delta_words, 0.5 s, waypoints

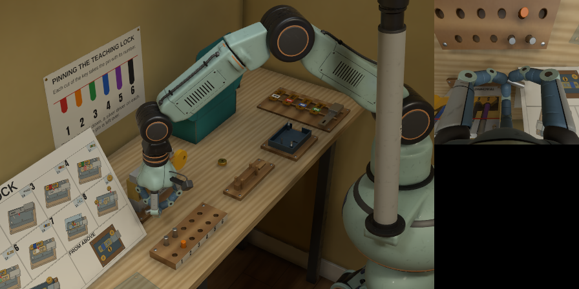R -141 1031 1202, -1 100 -1, -90 -1 -43, 7, tips 0 -8 131, 12 5 131, -12 6 131. Base. Camera 1101, 0 57 82, 100 0 0

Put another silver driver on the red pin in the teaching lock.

R right 8 up 67 away 14 tipnear 9 cw 20 tipleft 5 close 7t500500499i497499498m503499498 B500500500
